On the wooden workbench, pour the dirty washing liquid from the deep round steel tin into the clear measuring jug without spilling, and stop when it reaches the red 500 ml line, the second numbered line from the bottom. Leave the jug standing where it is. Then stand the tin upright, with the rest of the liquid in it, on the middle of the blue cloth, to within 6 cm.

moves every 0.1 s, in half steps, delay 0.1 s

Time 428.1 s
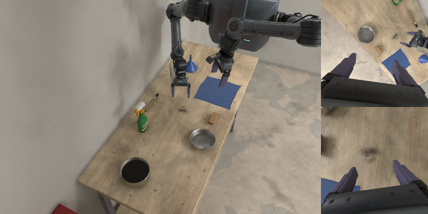C546 R519820579500593462402507517094e513717674 L560725514486599504478492597094e631638473

hold
R500498498
R500496494
R501488480500502502500
R504476460502504504500
R505462438502508504500
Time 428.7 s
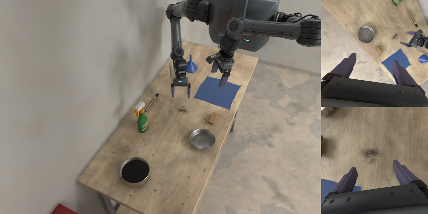C546 R519818577499593462402506518094e513718673 L560725514486599505478492597094e631638473

R505452420502510506500
R506448414504510506500e518570455
R506450416504508506500e522572447
R507450420502508506500e525572439
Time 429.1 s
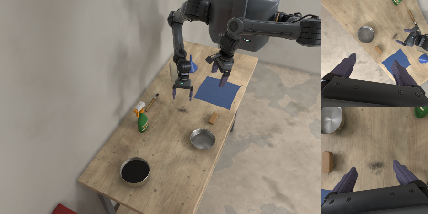C546 R520809561493593465403502524094e515729666 L560725514486599504478492597094e631638473

R507450420502508506500
R506450418504510506500
R506448414504510506500
R507452420502508506500
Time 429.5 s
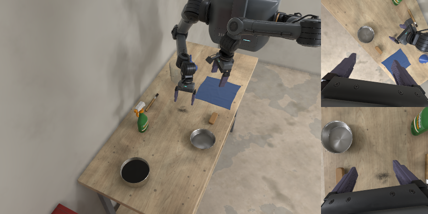C546 R521798543486594468405497531094e522746650 L560725514486599504478492597094e631638473

R505460436502508506500e493538418
R502474458e494522442
R503488478e499512470
R502496492
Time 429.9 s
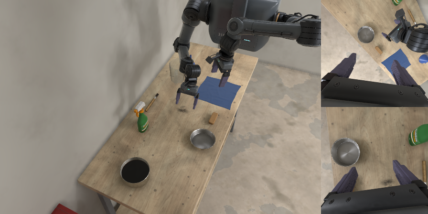C546 R522789529481594470407492536094e522755632 L560725514486599504478493597094e631638473

hold
R500500500500502500500
R500500502
hold
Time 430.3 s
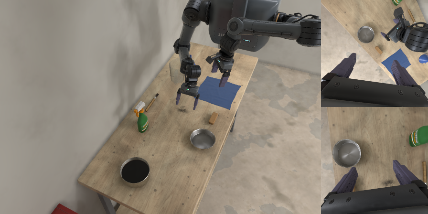C546 R523788528481594471407493536094e522756631 L560725514486599504478492597094e631638473

R500500500 B500500498
B500500492
B501501483
B502501474
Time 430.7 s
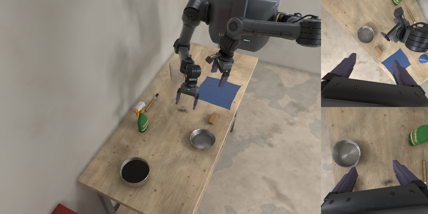C546 R522788528481594471408493538094e523756632 L559725514486599505479492597094e630638473

B502502467
B502502460
B502502452
B502502445
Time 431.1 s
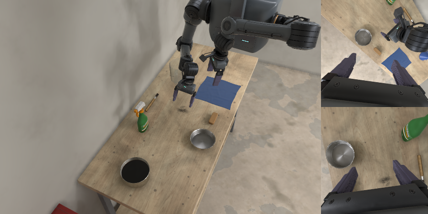C546 R517788535478594473412493546094e528756638 L553725517486599506488492599094e619638469

B503503439
B503503435
B504503430
B504503426
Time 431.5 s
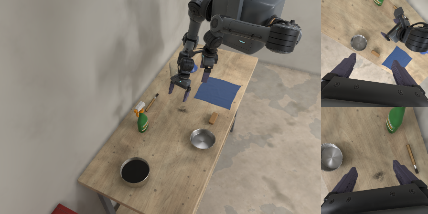C546 R510788549473594477422493562094e540756648 L542725525488599508507492599094e598638465

B504503423
B504503421
B504504420
B504504419
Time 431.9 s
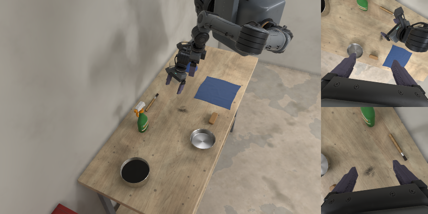C546 R505788568469594484438493578094e557756657 L530725537490599511530492595094e571638466

B504504419
B504503421
B504503423
B504503426
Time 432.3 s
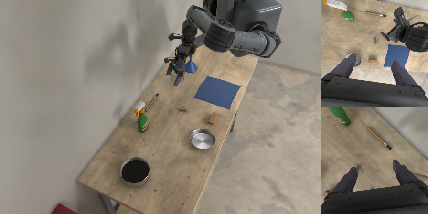C546 R504788589466594492460493591094e577756663 L521725553493599513553492585094e543638474

B503503430
B503503435
B503503440
B503502446
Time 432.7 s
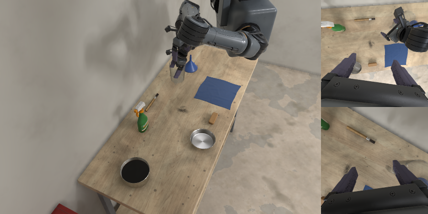C546 R508788608465594500480493598094e595756663 L517725568496599514570492571094e521638486

B503502453
B502502460
B501502467
B501501475
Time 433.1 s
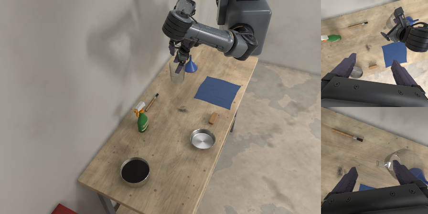C546 R513788619465594505495493600094e607756661 L515725579498599515580492560094e508638498

B501500484
B501500492
hold
hold
